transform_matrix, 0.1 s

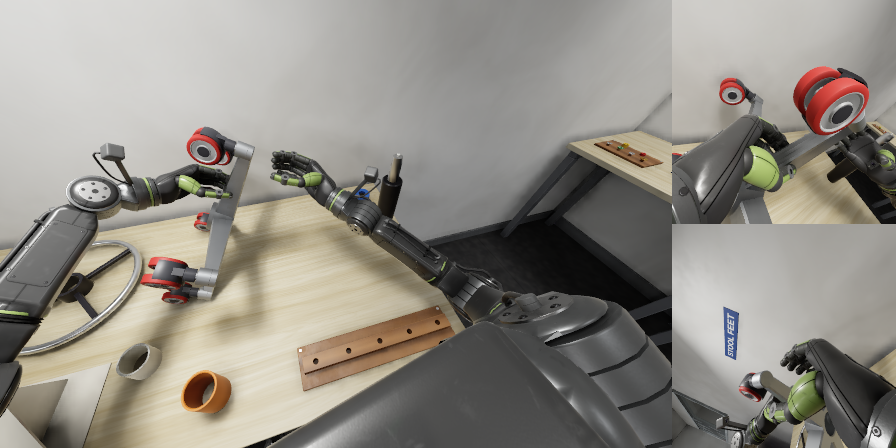R 533 -96 347, 27 90 34, 96 -29 1, 58, tips 15 10 124, 21 83 126, 4 83 125, -13 84 121, -28 86 109. L 587 23 284, -30 -83 -47, -94 34 -1, 22, tips 15 -30 124, 20 -67 125, 4 -68 125, -13 -68 121, -29 -67 109. Base. Head -25 48. Camera 96 -33 630, 60 -28 -74, -42 -91 0
right matrix: -0.109 0.956 0.271 0.533 -0.326 -0.292 0.899 -0.096 0.939 0.010 0.344 0.347; gripper: 0.058; thumb: 0.015 0.010 0.124; index: 0.021 0.083 0.126; middle: 0.004 0.083 0.125; ring: -0.013 0.084 0.121; little: -0.028 0.086 0.109
left matrix: -0.166 -0.941 -0.295 0.587 -0.442 0.339 -0.831 0.023 0.882 -0.008 -0.472 0.284; gripper: 0.022; thumb: 0.015 -0.030 0.124; index: 0.020 -0.067 0.125; middle: 0.004 -0.068 0.125; ring: -0.013 -0.068 0.121; little: -0.029 -0.067 0.109
base: 0.000 0.000 0.000
head: -0.436 0.837

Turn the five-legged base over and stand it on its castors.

right matrix: -0.144 0.947 0.287 0.552 -0.411 -0.321 0.853 -0.074 0.900 0.005 0.435 0.324; middle: 0.004 0.084 0.125
left matrix: -0.164 -0.941 -0.295 0.587 -0.443 0.338 -0.831 0.023 0.881 -0.005 -0.472 0.286; gripper: 0.008; thumb: 0.021 -0.071 0.102; index: 0.020 -0.044 0.117; middle: 0.005 -0.056 0.121; ring: -0.012 -0.063 0.120; little: -0.027 -0.063 0.109
head: -0.434 0.837
